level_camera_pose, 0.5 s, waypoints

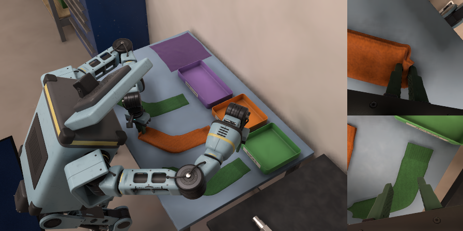R 204 1194 850, 1 100 0, 90 -1 -44, 44. L -194 1332 1052, 10 99 -5, -87 11 49, 12. Base. Camera 2167, -2 76 65, 100 3 0
R551799463501600500590499456044 L452833513510599495413511549012 B500500500

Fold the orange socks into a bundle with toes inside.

R551798462 L453834512510599495414511549006
